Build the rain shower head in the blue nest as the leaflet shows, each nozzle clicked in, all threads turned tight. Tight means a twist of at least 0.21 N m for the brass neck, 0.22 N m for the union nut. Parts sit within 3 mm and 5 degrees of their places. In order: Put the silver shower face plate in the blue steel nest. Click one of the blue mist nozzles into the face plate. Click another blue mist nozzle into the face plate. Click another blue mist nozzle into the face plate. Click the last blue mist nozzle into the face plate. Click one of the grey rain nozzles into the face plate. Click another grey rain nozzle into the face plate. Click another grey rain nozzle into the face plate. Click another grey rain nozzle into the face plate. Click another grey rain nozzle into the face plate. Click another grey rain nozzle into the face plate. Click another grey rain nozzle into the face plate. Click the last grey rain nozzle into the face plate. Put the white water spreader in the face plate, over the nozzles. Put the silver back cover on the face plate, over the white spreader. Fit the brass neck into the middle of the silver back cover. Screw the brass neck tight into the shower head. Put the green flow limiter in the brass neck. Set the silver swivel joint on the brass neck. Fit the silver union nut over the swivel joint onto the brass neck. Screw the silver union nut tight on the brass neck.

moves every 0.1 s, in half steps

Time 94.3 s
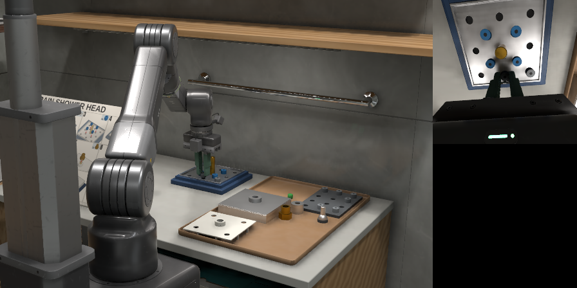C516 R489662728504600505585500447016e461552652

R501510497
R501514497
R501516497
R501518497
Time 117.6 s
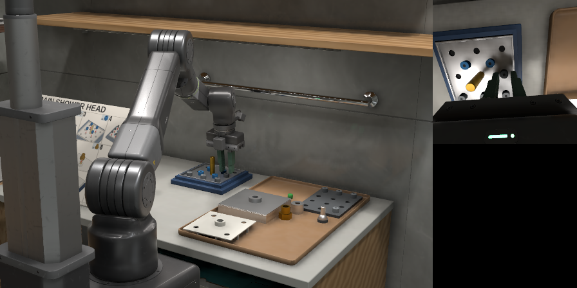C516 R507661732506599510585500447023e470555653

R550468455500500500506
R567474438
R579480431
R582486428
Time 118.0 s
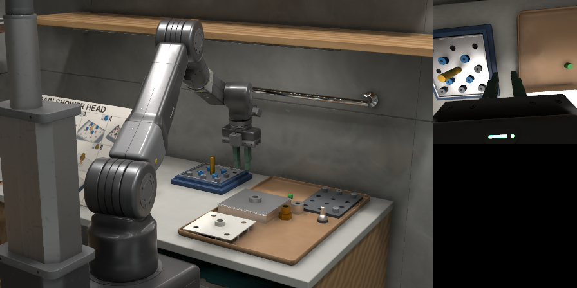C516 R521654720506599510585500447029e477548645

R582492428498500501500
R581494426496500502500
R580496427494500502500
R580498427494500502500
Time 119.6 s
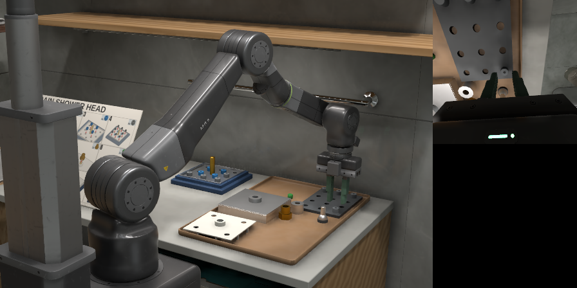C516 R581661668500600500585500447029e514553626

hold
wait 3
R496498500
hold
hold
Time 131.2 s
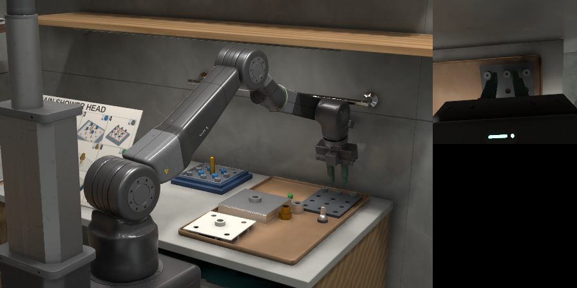C516 R589660703516595526585500448028e513564636

hold
R498500496
hold
hold
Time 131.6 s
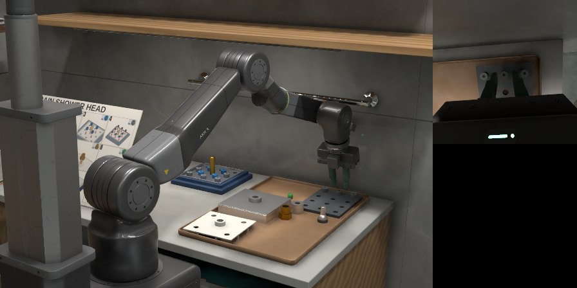C516 R590661702516595526585500448028e514565636

R498498501502500499500
hold
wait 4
R497498499
R496498500
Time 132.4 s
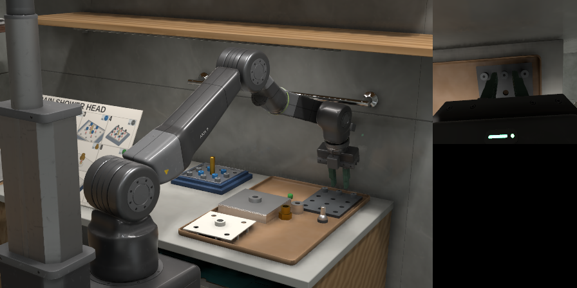C516 R590662702516595526585500448028e514565636

hold
hold
hold
R497508499
R497518499
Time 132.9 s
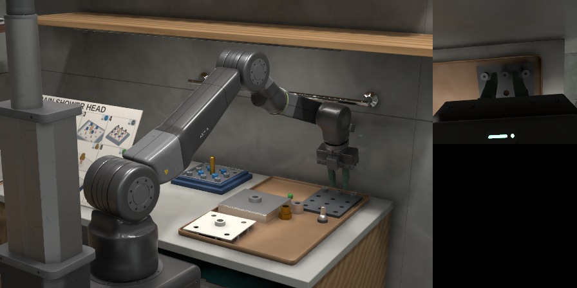C516 R590662703516595526585500448028e514565636

R498524501
R498520501
R497512499
hold
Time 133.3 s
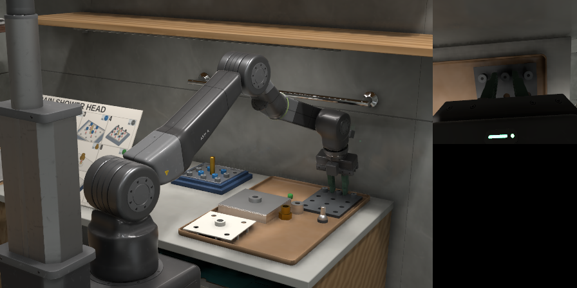C516 R590667703516595526585500448028e514567637

R499498498
R499496498500500500472
hold
hold
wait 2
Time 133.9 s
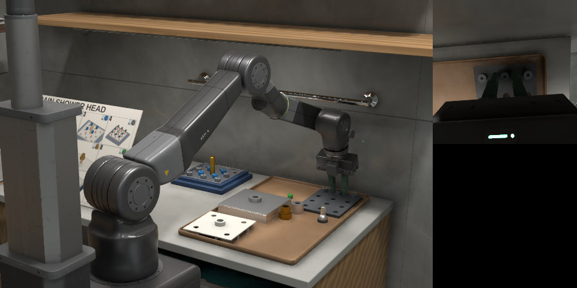C516 R590667703516595526585500448017e514567637

hold
hold
R497486499
R494470502
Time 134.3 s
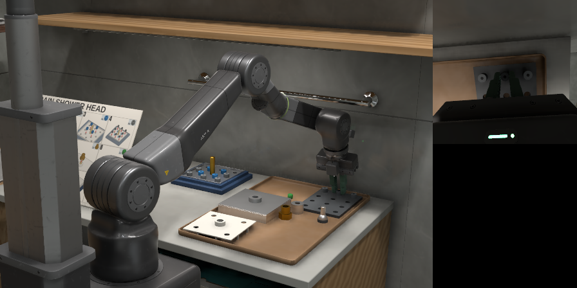C516 R590666703516595526585500448016e514567637

R480460509
R459460520
R434466533
R414474543
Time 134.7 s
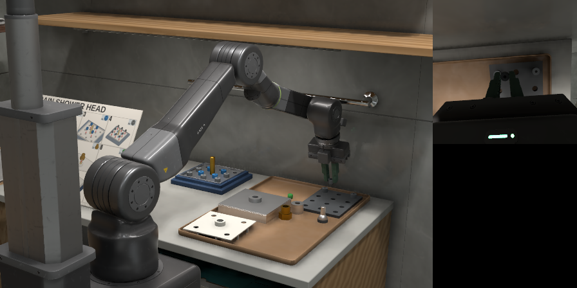C516 R582658707516595526585500447016e508560638

R406482549
R404488550
R404492550
R404494550
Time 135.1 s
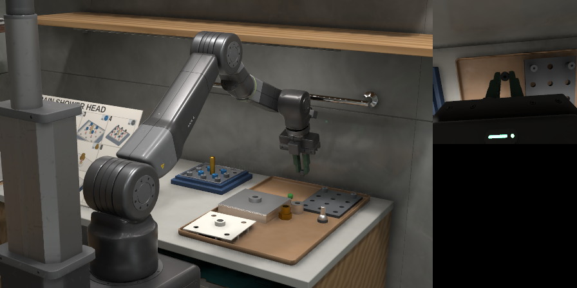C516 R561655718516595526585500447016e497555642

R402496551
R404496550
R404500550
R404500550
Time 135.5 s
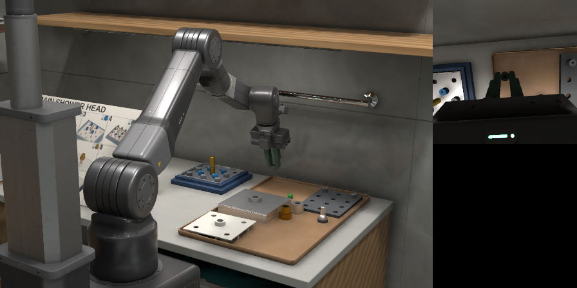C516 R541655729516595526585500447016e485554647

R404504550
R406508549
R414514543
R426516536
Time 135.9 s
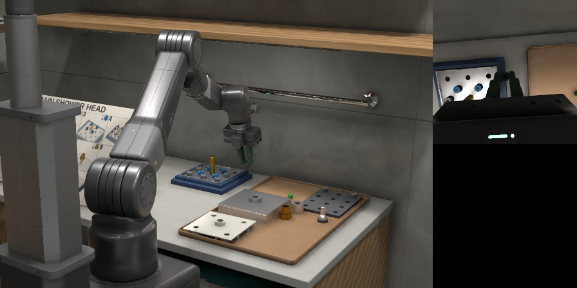C516 R523657739516595526585500447016e474556652

R449520524
R473520514
R491512504
R497502499
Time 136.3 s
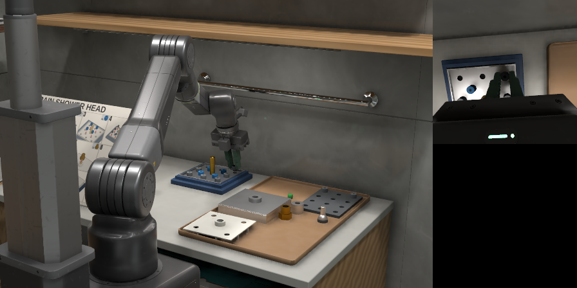C516 R513661744516595526585500447016e471559655

hold
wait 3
R503498497
hold
R503498497
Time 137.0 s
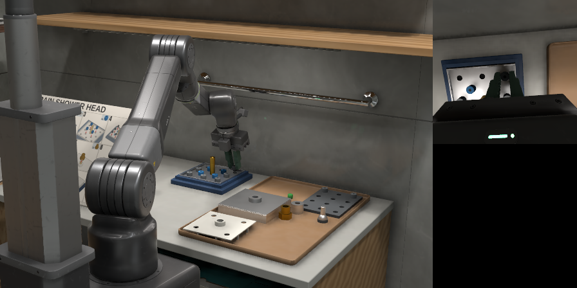C516 R514661744516595526585500448016e471559655

hold
hold
hold
R499502498
R499504498
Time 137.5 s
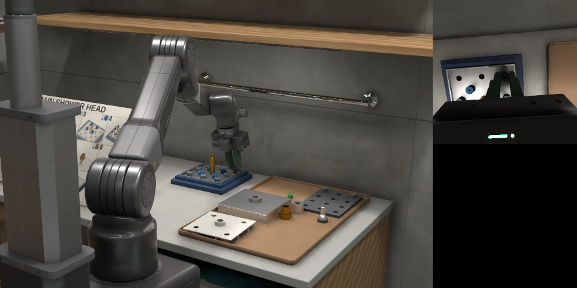C516 R514662744516595526585500448016e471559655

R499506498
R501506497
R501510497
R501514497
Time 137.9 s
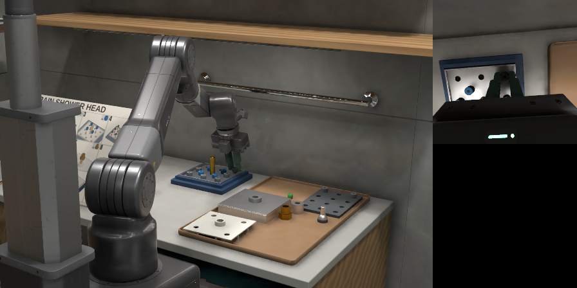C516 R514663744516595526585500448016e471560655

R502516499
R502518499
hold
hold
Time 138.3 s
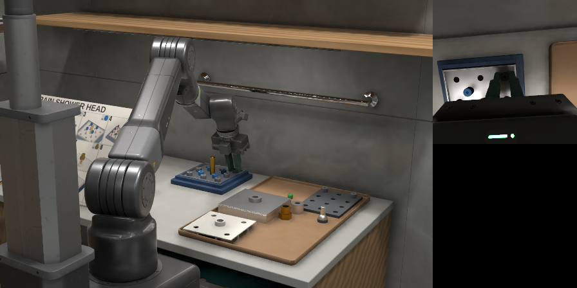C516 R514664744516595527585500448016e471561656

R500502496
R500496496
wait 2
R500496496500500500510
R500496496500500500506
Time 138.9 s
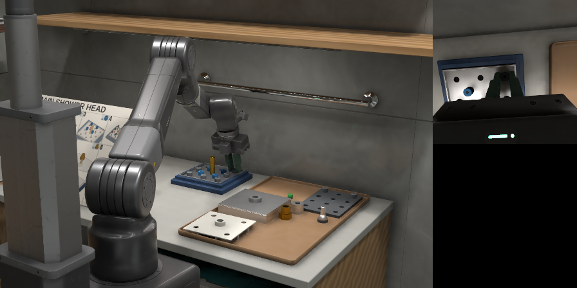C516 R514664744516595526585500448016e471560656

hold
hold
R502496495
hold
